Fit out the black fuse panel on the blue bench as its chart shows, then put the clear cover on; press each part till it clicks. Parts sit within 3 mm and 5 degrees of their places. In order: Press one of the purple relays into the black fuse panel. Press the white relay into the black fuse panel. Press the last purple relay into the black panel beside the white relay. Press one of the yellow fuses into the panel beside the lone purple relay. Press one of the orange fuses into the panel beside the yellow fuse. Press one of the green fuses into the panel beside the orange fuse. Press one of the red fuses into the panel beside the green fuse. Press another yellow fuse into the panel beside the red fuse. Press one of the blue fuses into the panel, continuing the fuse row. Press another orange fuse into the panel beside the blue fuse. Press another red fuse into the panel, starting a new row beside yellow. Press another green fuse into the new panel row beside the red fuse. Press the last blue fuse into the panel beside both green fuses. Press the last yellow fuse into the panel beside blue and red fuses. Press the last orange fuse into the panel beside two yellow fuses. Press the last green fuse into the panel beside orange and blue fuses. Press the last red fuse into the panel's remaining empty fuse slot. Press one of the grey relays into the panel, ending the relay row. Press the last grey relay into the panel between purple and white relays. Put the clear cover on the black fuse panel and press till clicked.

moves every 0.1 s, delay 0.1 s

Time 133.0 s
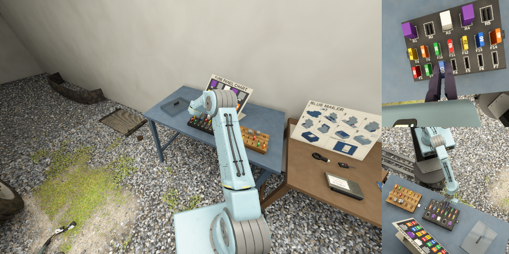C543 R519654442529583548586500449008e525564354 E488543

R498512501
R499508500
R500504500
hold
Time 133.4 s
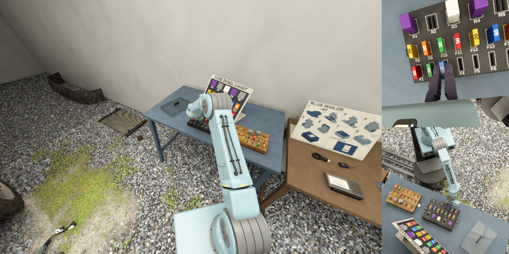C543 R517659443529583549586500449008e523568356 E488543

R501500500
hold
hold
R500503499
R500506499
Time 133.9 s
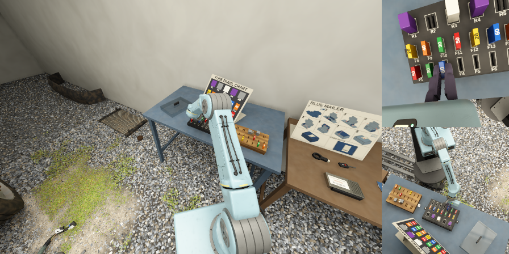C543 R517660443529583549586500449008e523568356 E488543

R500508500
R500508500
R500509500
R500512500
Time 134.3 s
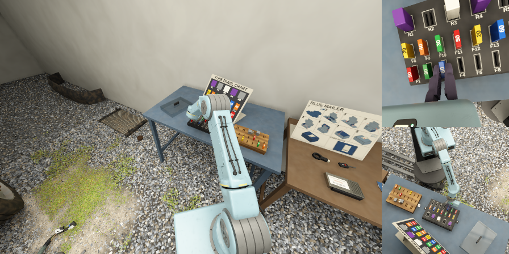C543 R517663443529582549586500449008e522569357 E488543

R500517500
R500519500
R500519500
hold
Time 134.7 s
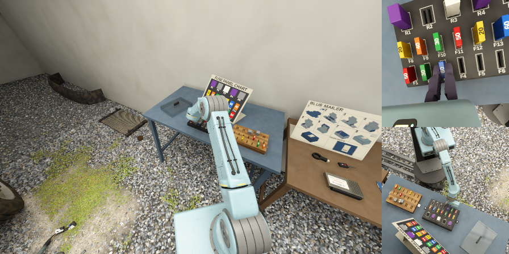C543 R517665443529582550586501449008e521571358 E488543

R500509500
R500503500
R500499500
R500497500
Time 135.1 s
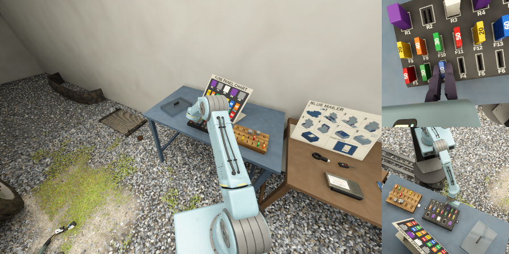C543 R517665442529582549586500449008e521571358 E488543

R500496500
hold
hold
R500496500500500500511
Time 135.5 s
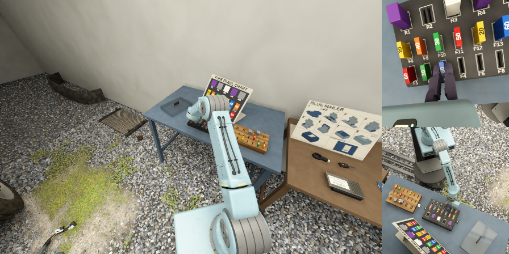C543 R517665442529583548586500449008e522571357 E488543

hold
hold
hold
R500496499500500500500
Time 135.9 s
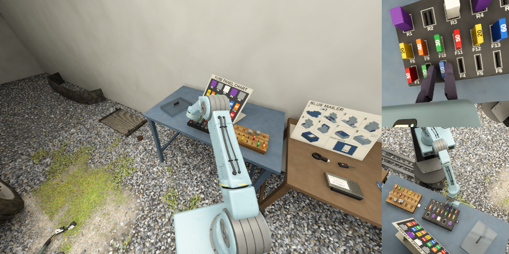C543 R517664443529583549586500449019e522570357 E488543

R502485498
R507479495
R514480492
R524486487
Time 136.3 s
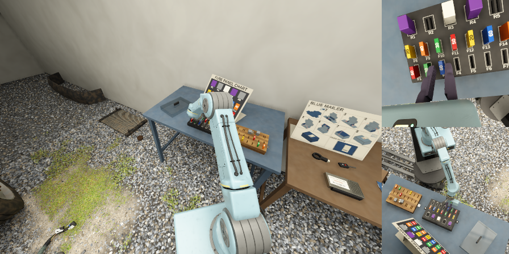C543 R519657441529582549586500449019e523566355 E488543

R535492480
R543497475
R546499473
R547500473e518482487
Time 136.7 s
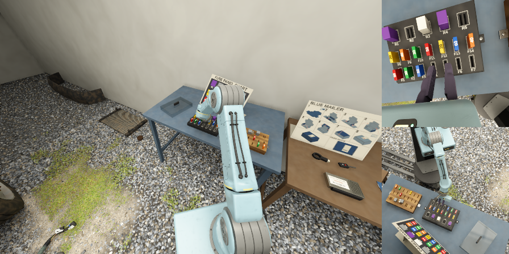C543 R534654432529582549586500449019e530557350 E488543

R547501473e517484488
R548501472e514486488
R546500473e510488489
R546500473e515490490
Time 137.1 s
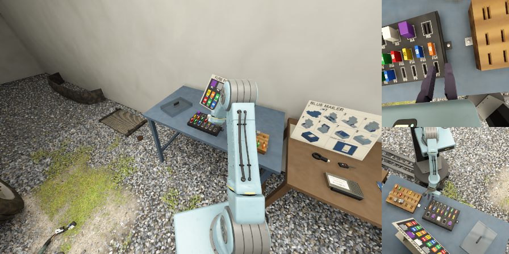C543 R555654420528582549586500449019e536549344 E488543

R543501475e530491490
R543501475
R544500475
R544500475
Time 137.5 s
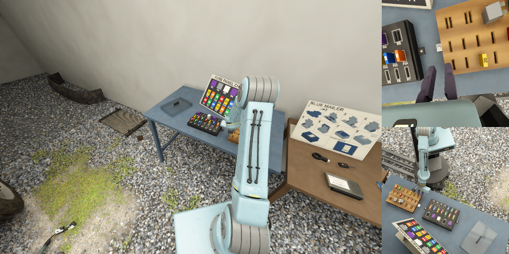C543 R574654409528583549586500449019e548545339 E488543

R538502478
R530505483
R520509488
R511510494
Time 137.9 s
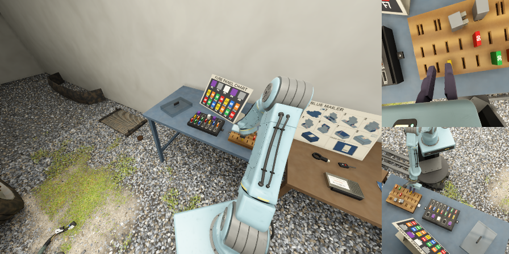C543 R589655401529582549586500449019e566544333 E489543

R504509498
R501506499
R500503500
hold
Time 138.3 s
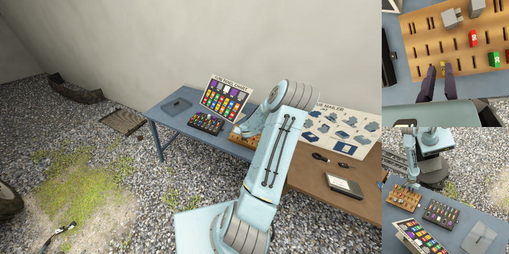C543 R591659399528582549586500449019e571546333 E488543

hold
R500506500
R500511500
R500513500
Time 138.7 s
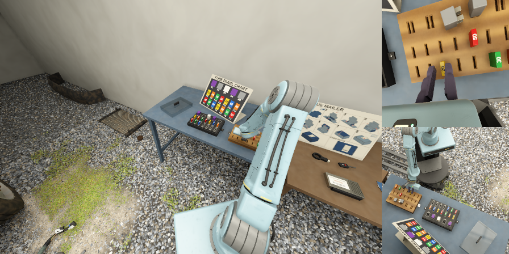C543 R591660399529582549586500449019e572547334 E489543

R499510500501500500500
R499507501
R499504501
hold
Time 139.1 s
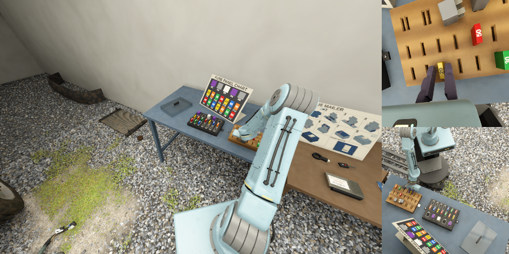C543 R590664400529582549586501449019e575551335 E488543

R499501500
R500500500500500500481
hold
hold
hold
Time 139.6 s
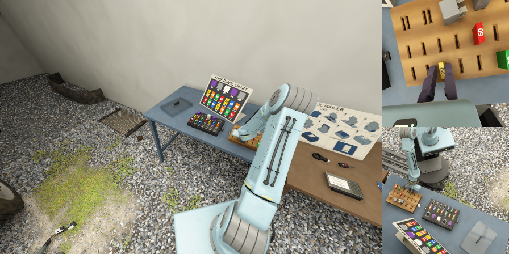C543 R590665400529582549586501449012e575551336 E488543

hold
hold
R500499500
R499491500
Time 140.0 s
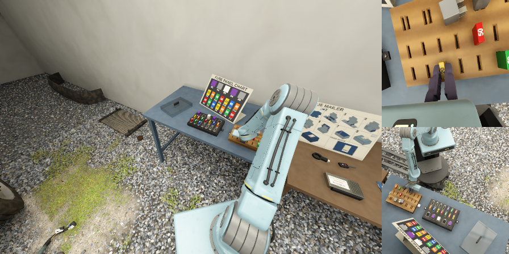C543 R590665400529582549586501449008e575551336 E488543

R499482500
R496474502
R491473505
R480479512
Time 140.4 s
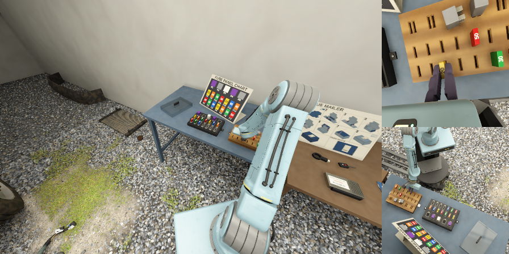C543 R590658400529582550586501449008e571546333 E489543

R470487518
R462495523
R456499525
R455500526e456508515
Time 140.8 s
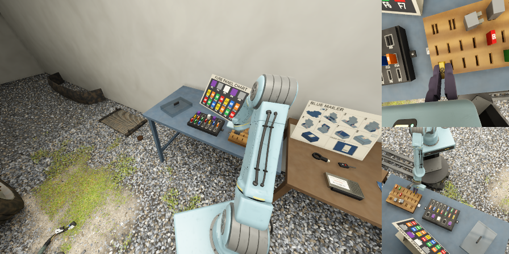C543 R578652407528582549586501449008e554543336 E488543

R456500526e467509512
R457500525e479510511
R455500527
R453500527
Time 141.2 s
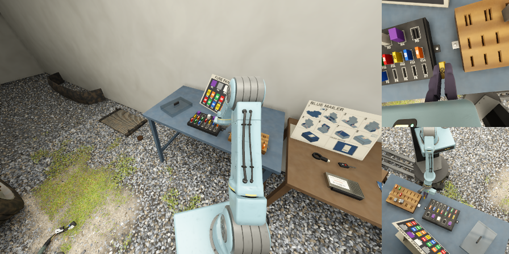C543 R558652418529582549586500449008e539546342 E488543

R453500527
R452500527
R454500527
R463504522
